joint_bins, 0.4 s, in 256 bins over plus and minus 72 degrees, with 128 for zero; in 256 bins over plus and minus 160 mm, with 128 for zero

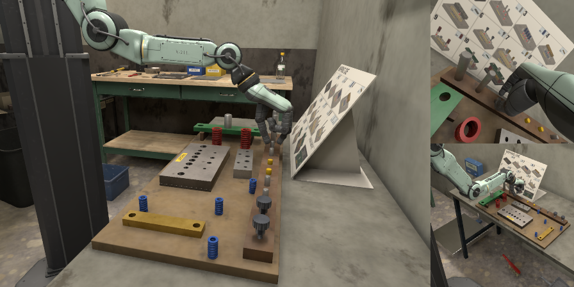R joints -59 25 62 -6 -47 9, 427 583 69, 3 4 -100, 61 79 5, 6, tips 19 38 149, 21 74 150, 8 53 89, -13 49 80. Torso joints 839. Base. Camera 1065 107 321, -86 39 -33, 41 91 2

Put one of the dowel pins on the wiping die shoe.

128 128 125 128 130 128 0 128 129 127 128 127 127 128 128 128 128 128 128 128 128 128 128
